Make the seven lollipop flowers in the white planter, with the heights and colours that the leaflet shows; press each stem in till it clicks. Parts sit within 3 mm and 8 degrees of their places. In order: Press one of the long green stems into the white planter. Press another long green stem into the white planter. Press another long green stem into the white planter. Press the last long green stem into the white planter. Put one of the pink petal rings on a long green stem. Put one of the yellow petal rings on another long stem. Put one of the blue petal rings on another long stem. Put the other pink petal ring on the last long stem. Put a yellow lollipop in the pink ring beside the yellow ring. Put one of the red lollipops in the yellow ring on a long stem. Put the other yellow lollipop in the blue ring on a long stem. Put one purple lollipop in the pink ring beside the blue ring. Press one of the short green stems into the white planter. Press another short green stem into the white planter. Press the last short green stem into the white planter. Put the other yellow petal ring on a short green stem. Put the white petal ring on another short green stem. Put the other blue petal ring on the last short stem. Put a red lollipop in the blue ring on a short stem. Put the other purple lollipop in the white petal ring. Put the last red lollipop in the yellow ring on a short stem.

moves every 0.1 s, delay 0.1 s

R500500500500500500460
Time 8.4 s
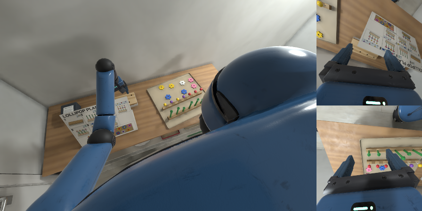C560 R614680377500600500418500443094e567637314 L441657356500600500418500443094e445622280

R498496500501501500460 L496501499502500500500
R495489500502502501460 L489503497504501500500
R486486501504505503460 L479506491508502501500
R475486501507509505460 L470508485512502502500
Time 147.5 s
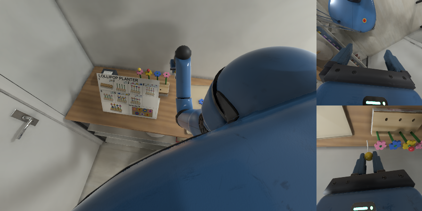C560 R524650408495591542401500487023e533641317 L441690224500600500418500443094e486624159

R448487530500481501500
R453495527501482500500
R461504522501485500500
R472511516500489501500
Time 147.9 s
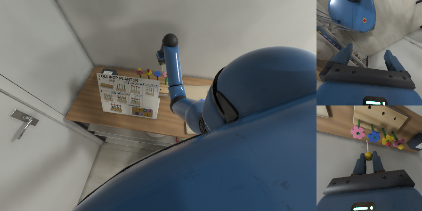C560 R503648420484591539408501462023e526633328 L441690224500600500418500443094e486624158

R484515510500493501500
R493514505
R498511501501499500500
R500507500
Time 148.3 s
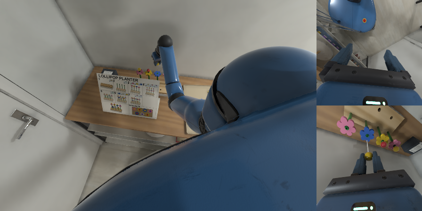C560 R498653423481591538410500456023e525632329 L441690224500600500418500443094e486624158

R501505499
R501504500
hold
hold
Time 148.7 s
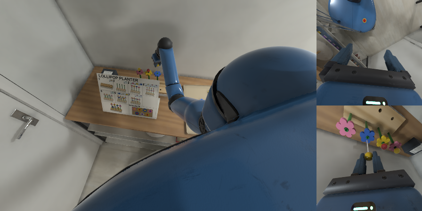C560 R499655423481591538410500456023e525633328 L441690224500600500418500443094e486624158

hold
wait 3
R498504499
R497508498
R498509499
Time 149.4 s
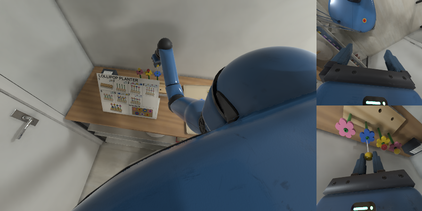C560 R498657422481591538410500456023e525633328 L441690224500600500418500443094e486624159

R500508500
R500510500499500501500
R501513500
R501517500
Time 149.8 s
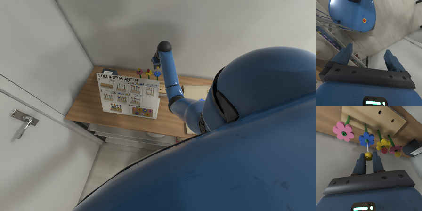C560 R498661423481591537410499456023e526634327 L441690224500600500418500443094e486624159

R501520500499500501500
R501519500
R500515500
R500509499
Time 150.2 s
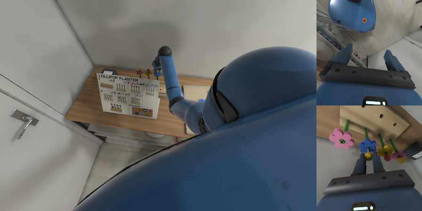C560 R498669423480591536410498456023e526635326 L441690224500600500418500443094e486624158

R500504499
R500502500
hold
hold
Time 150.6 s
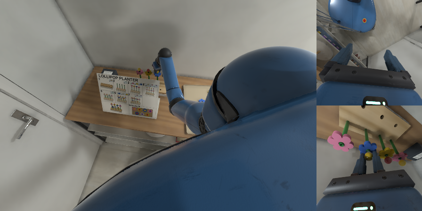C560 R498670423480591537410498456023e526635325 L441690224500600500418500443094e486624159

hold
R500502500500500500517
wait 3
R500501500
hold
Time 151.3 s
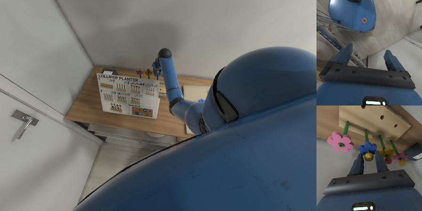C560 R498671423480591537410498456040e526636325 L441690224500600500418500443094e486624159

R500496499
R500490499
R500485500
R500483501
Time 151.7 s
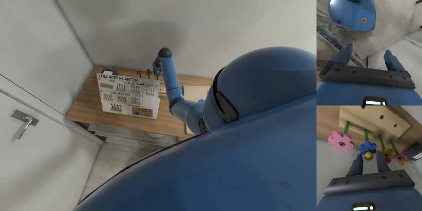C560 R498668422480591537410498456040e526635325 L441690224500600500418500443094e486624159

R503481498500501500500
R509479494500503500500
R520481486499506500500
R533485476499509499500
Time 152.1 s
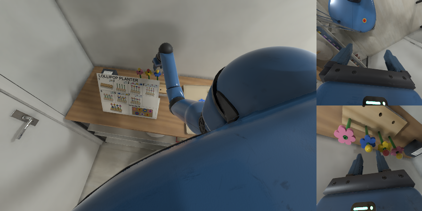C560 R501660420481591538409498459040e528636324 L441690224500600500418500443094e486624158

R543493468499512499500
R549500464500515500500
R552507463500516500500
R552513463499515499500
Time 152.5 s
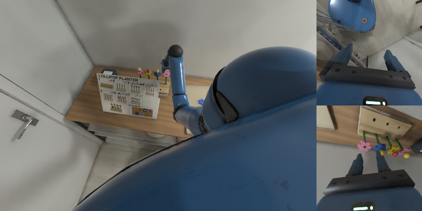C560 R520657406489591540403498477040e534644311 L441690224500600500418500443094e486624159

R551516463498515499500
R551517462498516499500
R551517462499516499500
R552517462499515499500
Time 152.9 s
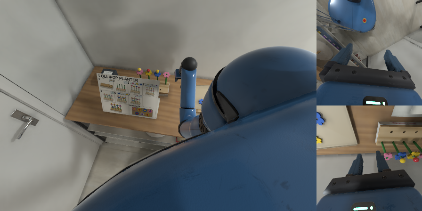C560 R542664390499592540400499500040e539649294 L441690224500600500418500443094e486624158

R552517462499515499500
R550519462499515499500
R548522464499515499500
R546524466499514500500
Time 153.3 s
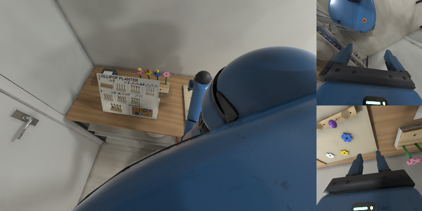C560 R564672374508592538403499522040e539652280 L441690224500600500418500443094e486624159

R540525470499512500500
R532525476499509499500
R523524483500506499500
R513521490500504499500
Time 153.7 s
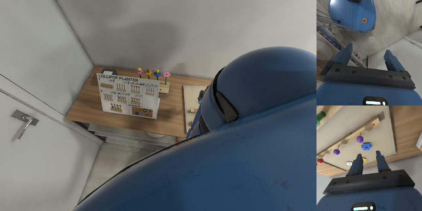C560 R580682362514592536407499537040e536652273 L441690224500600500418500443094e486624159

R506516495
R502510498
R501505500
R500502500
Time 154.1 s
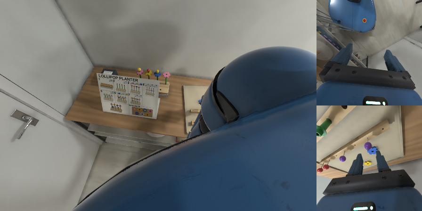C560 R583689360515592535408500540040e535652271 L441690224500600500418500443094e486624159

R500501500
hold
hold
hold
R500509500
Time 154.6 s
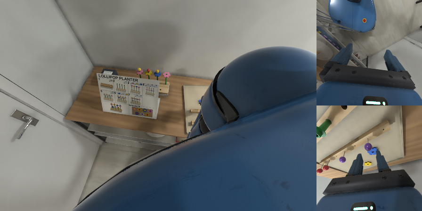C560 R583689360515592535408500540040e535652271 L441690224500600500418500443094e486624159

R499518500
R499519500
R500516500
R500512499
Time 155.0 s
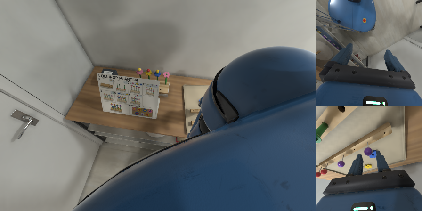C560 R583696360515592535408500540040e535652270 L441690224500600500418500443094e486624159

R500507499
hold
hold
R499500500
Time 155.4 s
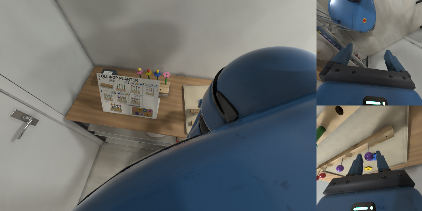C560 R583698360515592535408500540040e534652270 L441690224500600500418500443094e486624159

hold
R500500500500500500460
hold
hold
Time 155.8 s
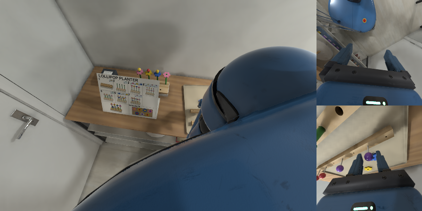C560 R583698360515592535408500540034e534652269 L441690224500600500418500443094e486624159

hold
hold
hold
R500499500
R500494500
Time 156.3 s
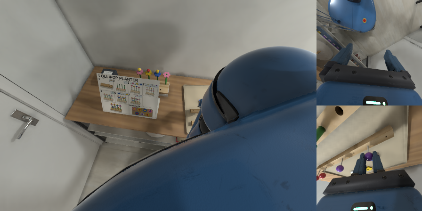C560 R583698360515592535408500540023e534652270 L441690224500600500418500443094e486624159

R500489500
R500483500
R499478501
R494475505
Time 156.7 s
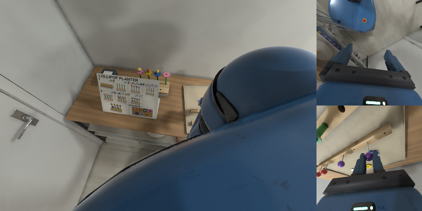C560 R582691360515592535408500540023e535652270 L441690224500600500418500443094e486624159

R488473511500498500500
R478470521500495500500
R469468529499493501500
R463468535499492501500
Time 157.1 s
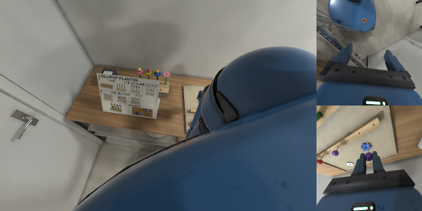C560 R573678368513592536406500534023e538652277 L441690224500600500418500443094e486624159

R460468538500492500500
R458468539500492500500
R457469539500491501500
R456470539500490501500
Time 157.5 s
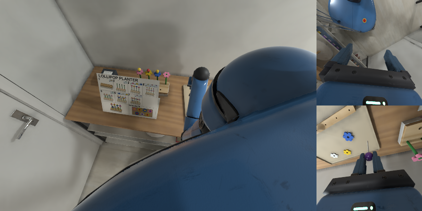C560 R555665385509593537402501522023e540649294 L441690224500600500418500443094e486624159

R457471539500490501500
R456473540500490501500
R455475540501489500500
R456478539501488500500
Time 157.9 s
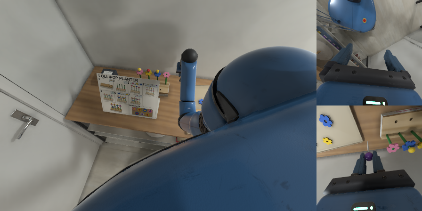C560 R536653402503593538400500507023e536643314 L441690224500600500418500443094e486624158

R458482538501489500500
R463491533501490501500
R470501527500492501500
R480509518500495500500
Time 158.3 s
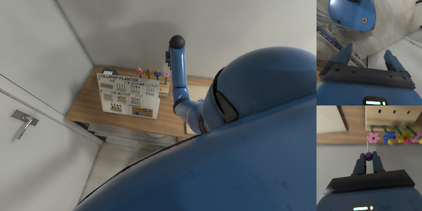C560 R519649417497593538400500492023e530635327 L441690224500600500418500443094e486624158

R489513510501497500500
R496513504
R500509500
R501506499
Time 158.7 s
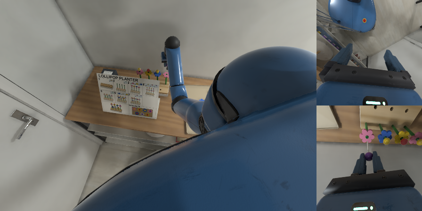C560 R516654420496592538401500489023e529635326 L441690224500600500418500443094e486624158

R501505500
hold
hold
hold
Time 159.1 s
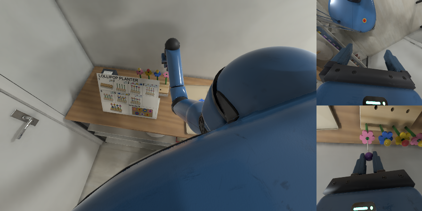C560 R516655420496592538401500489023e529635326 L441690224500600500418500443094e486624159

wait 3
R500505500
R499509500
R499509500
R500508500
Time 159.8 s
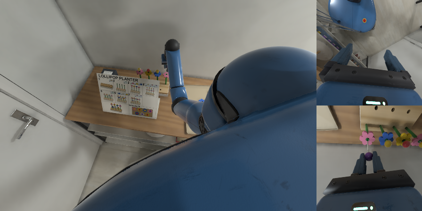C560 R516657420496592538401500489023e529636325 L441690224500600500418500443094e486624159

R500510499
R500513499
R500517499500500501500
R500520500
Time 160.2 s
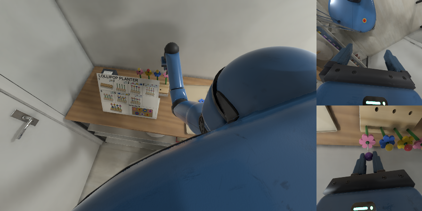C560 R516663420496592538401500489023e530637323 L441690224500600500418500443094e486624159

R500519500
R500515499
R500509499
R500505500
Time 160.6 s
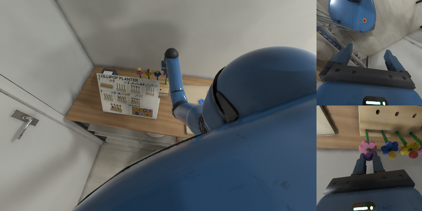C560 R516670420495592538401499489023e530638321 L441690224500600500418500443094e486624158

hold
hold
hold
R500502500499500500517
